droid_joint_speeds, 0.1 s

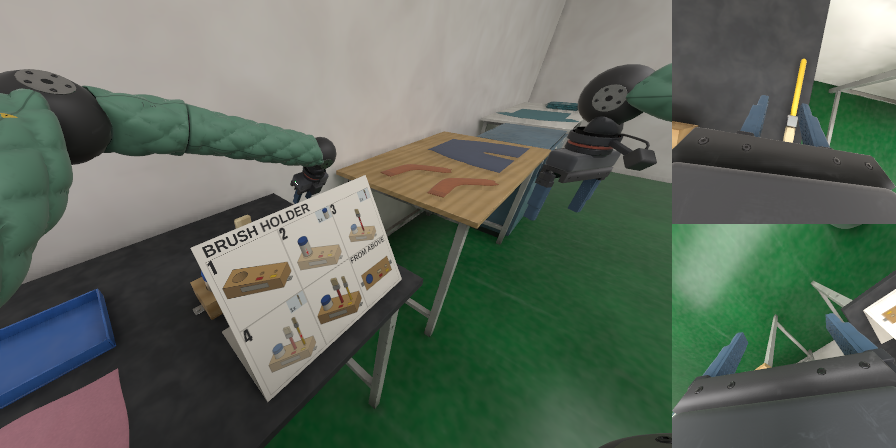R joints 31 119 -25 126 116 -83 21, 456 -583 250, 0 0 -100, 0 100 0, 110. L joints 110 4 -117 78 84 -75 -77, 918 -123 110, 44 25 -86, 48 -87 0, 42. Torso joints 527. Base. Camera 145 -30 507, 81 -22 -55, -27 -96 0

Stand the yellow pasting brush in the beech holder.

[0.00, 0.01, 0.03, 0.00, 0.01, -0.02, 0.01, 0.00, -0.07, -0.32, -0.32, -0.19, -0.37, 0.11, 0.28, 0.61, -0.009, 0.000, 0.000, 0.00]
